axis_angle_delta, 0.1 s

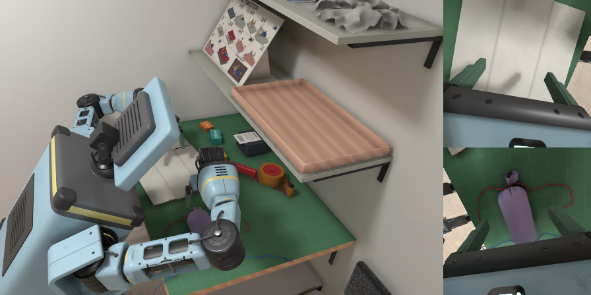R 451 -34 974, 0 15 -99, 100 -1 0, 110. L 429 356 922, 9 -42 -90, -98 -19 -1, 110. Base. Camera 108 -903 1861, 33 75 -58, 93 -36 7

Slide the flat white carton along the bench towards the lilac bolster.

right position: 0.6 0.1 0.1; rotation: -0.43 -0.02 -0.90 1.7
left position: -0.7 2.0 -0.1; rotation: 0.58 0.03 -0.82 1.2
base: 0.0 0.0 0.0
